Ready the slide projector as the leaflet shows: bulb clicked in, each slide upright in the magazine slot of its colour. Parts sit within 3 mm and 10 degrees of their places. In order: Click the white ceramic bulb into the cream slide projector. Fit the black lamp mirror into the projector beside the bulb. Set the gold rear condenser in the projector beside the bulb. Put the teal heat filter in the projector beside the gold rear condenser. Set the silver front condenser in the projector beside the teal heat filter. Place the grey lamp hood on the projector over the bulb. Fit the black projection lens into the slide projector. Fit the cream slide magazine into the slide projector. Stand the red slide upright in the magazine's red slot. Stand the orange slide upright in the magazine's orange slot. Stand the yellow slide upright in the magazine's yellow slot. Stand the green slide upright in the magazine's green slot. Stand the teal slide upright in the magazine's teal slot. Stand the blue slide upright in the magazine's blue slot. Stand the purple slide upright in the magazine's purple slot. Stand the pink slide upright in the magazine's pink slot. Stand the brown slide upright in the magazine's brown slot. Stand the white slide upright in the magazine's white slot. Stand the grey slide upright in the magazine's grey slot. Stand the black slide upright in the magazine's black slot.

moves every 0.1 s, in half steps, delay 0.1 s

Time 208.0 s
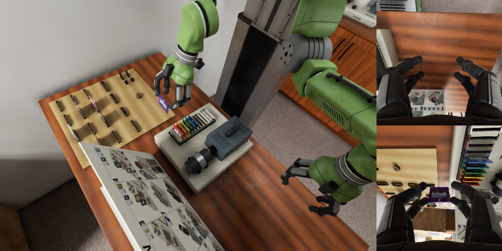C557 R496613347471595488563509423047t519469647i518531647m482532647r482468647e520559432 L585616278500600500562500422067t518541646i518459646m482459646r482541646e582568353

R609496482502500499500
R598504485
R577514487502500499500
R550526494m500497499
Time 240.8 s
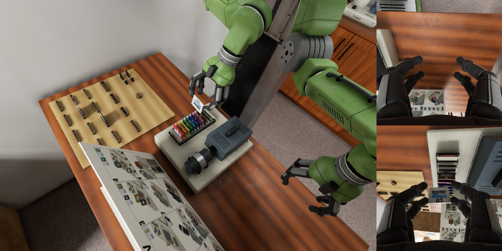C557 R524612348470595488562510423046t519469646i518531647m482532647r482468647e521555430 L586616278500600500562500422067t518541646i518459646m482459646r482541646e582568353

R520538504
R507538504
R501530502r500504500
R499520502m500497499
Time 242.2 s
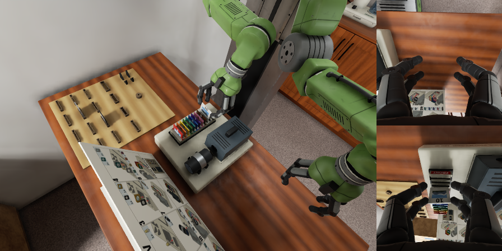C557 R530622349471595489563510423046t519469646i518531647m482532646r482469647e521557428 L586616278500600500562500422067t518541646i518459646m482459646r482541646e582568353

R498504499
R497510497502500501500
R497512497m500496500
R498510499
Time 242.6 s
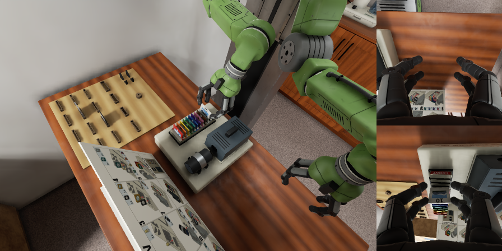C557 R529623349471595490562511423046t519469646i518531647m482532646r482469646e521557427 L586616278500600500562500422067t518541646i518459646m482459646r482541646e582568353

R500508500r500504500
R502506499
R502504499497500497500m500495499
R499506502493500494500
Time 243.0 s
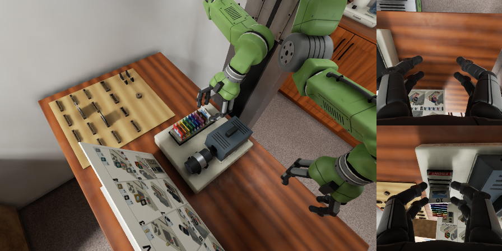C557 R529625348470595490562511423046t519469646i518531647m482532647r482469647e522558426 L586616278500600500562500422067t518541646i518459646m482459646r482541646e582568353

R496512507492500493500
R496514507492500493500
R496514507492500493500
R498514508491500495500
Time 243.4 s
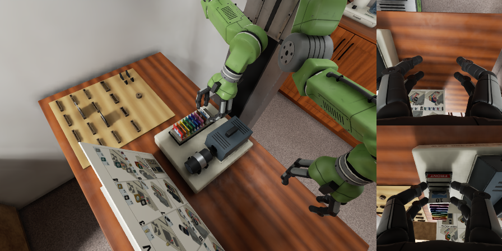C557 R529627348475596485563505422046t519469646i518531647m482531647r482468647e520559430 L585616278500600500562500422067t518541646i518459646m482459646r482541646e582568353

R499508504
R499504502r500505499
hold
hold
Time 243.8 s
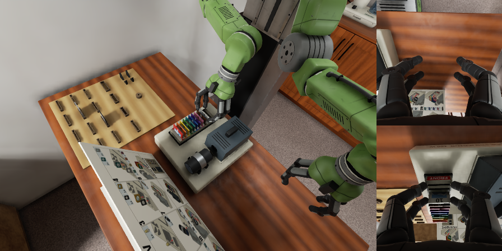C557 R529629349477596482563500422046t519469646i518531647m482531647r482468647e519560433 L585616278500600500562500422067t518541646i518459646m482459646r482541646e582568353

hold
R499498502t500494501i500506500m500502500r500499499
R499496502501500498500t500493501m500504500r500497499
R499490502t500494500m500505499r500496499
R499482502m500504500r500496500
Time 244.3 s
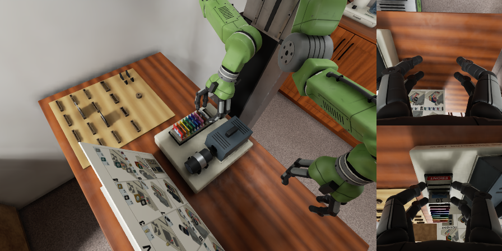C557 R529629349477596482563500422054t519465647i518535647m482533647r482467646e519559433 L586616278500600500562500422067t518541646i518459646m482459646r482541646e582568353

R499466502m500503500r500496501
R496454501i500501500
R474460503
R448472506
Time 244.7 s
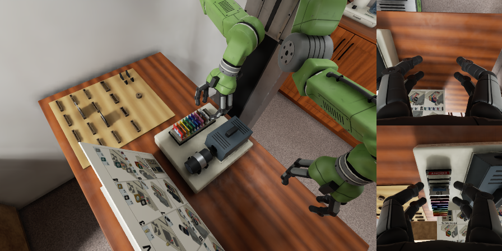C557 R528623349478596482563500422059t519462647i518537647m482537646r482463647e519558434 L586616278500600501562501422067t518541646i518459646m482459646r482541646e582568353

R422486509
R406496508499500502500
R395504509
R391506510
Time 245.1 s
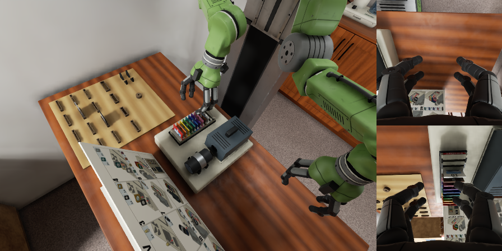C557 R513619350478596482563500422059t519462646i518537647m482537646r482462647e519557438 L586616278500600500562501422067t518541646i518459646m482459646r482541646e582568353

R388508511
R389508509
R390508507
R389510509
